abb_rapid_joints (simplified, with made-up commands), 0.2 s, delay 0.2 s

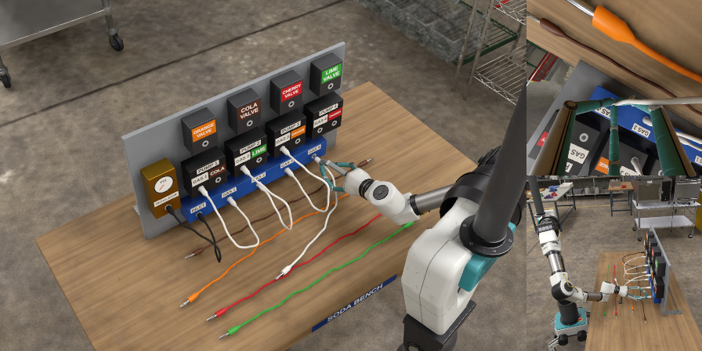R joints 7 54 -53 90 -52 -45 30, 604 -396 68, 92 -21 -34, 23 97 0, 4, tips 0 -8 200, 8 5 200, -7 4 199. Torso joints 469. Base. Camera -214 737 1492, 47 -50 -73, -73 -68 -1
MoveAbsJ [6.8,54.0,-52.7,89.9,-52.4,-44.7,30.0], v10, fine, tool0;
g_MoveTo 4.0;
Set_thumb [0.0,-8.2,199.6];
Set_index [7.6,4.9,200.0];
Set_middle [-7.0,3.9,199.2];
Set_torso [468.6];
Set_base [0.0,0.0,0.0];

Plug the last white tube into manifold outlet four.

MoveAbsJ [9.3,52.4,-52.7,86.6,-51.6,-42.3,29.2], v80, fine, tool0;
g_MoveTo 0.0;
Set_thumb [0.0,0.4,196.7];
Set_index [-3.7,-2.3,195.9];
Set_middle [1.4,-1.4,195.8];
Set_base [-0.1,0.1,0.0];
